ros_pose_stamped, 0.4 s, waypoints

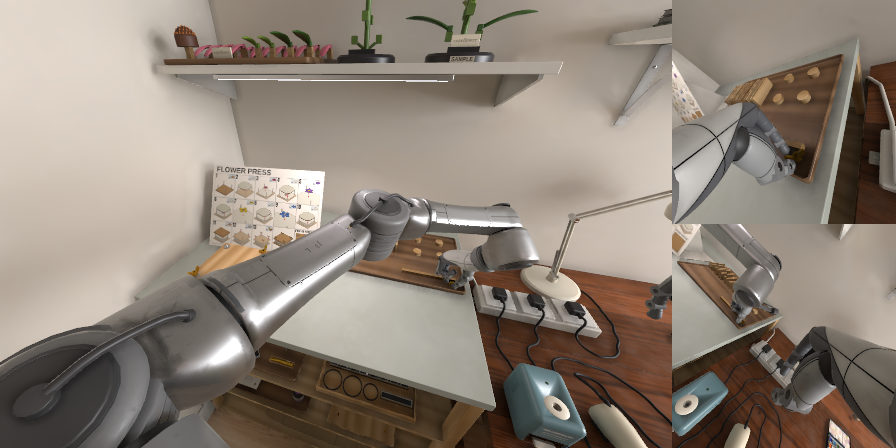R 605 -298 218, 4 3 -100, 86 51 6, 12, tips 15 30 134, 16 71 136, 7 47 80, -11 43 71. L 740 6 25, 0 0 -100, -49 -87 0, 3, tips 16 -37 133, 17 -65 135, 6 -47 80, -11 -43 71. Base. Head 31 33. Camera 133 43 560, 72 43 -55, 51 -86 0
right_pose: {position: {x: 0.6052, y: -0.2980, z: 0.2182}, orientation: {x: 0.496, y: 0.868, z: 0.026, w: 0.011}}
right_gripper: {position: 0.0123}
right_thumb: {thumb_x: 0.0153, thumb_y: 0.0304, thumb_z: 0.1338}
right_index: {index_x: 0.0161, index_y: 0.0706, index_z: 0.1358}
right_middle: {middle_x: 0.0068, middle_y: 0.0474, middle_z: 0.0802}
right_ring: {ring_x: -0.0108, ring_y: 0.0431, ring_z: 0.0712}
left_pose: {position: {x: 0.7397, y: 0.0059, z: 0.0247}, orientation: {x: -0.967, y: 0.254, z: 0.002, w: 0.000}}
left_gripper: {position: 0.0025}
left_thumb: {thumb_x: 0.0164, thumb_y: -0.0373, thumb_z: 0.1335}
left_index: {index_x: 0.0170, index_y: -0.0648, index_z: 0.1349}
left_middle: {middle_x: 0.0064, middle_y: -0.0473, middle_z: 0.0802}
left_ring: {ring_x: -0.0106, ring_y: -0.0434, ring_z: 0.0712}
base: {forward: 0.0000, left: 0.0000, turn_left: 0.000}
head: {pan: 0.535, tilt: 0.574}

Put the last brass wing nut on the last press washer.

right_gripper: {position: 0.0120}
right_thumb: {thumb_x: 0.0151, thumb_y: 0.0306, thumb_z: 0.1338}
right_index: {index_x: 0.0159, index_y: 0.0704, index_z: 0.1357}
right_middle: {middle_x: 0.0067, middle_y: 0.0475, middle_z: 0.0804}
right_ring: {ring_x: -0.0108, ring_y: 0.0432, ring_z: 0.0712}
left_pose: {position: {x: 0.7405, y: 0.0059, z: 0.0237}, orientation: {x: -0.960, y: 0.282, z: 0.003, w: 0.001}}
left_gripper: {position: 0.0101}
left_thumb: {thumb_x: 0.0154, thumb_y: -0.0326, thumb_z: 0.1348}
left_index: {index_x: 0.0160, index_y: -0.0669, index_z: 0.1358}
left_middle: {middle_x: 0.0062, middle_y: -0.0472, middle_z: 0.0802}
left_ring: {ring_x: -0.0106, ring_y: -0.0434, ring_z: 0.0715}
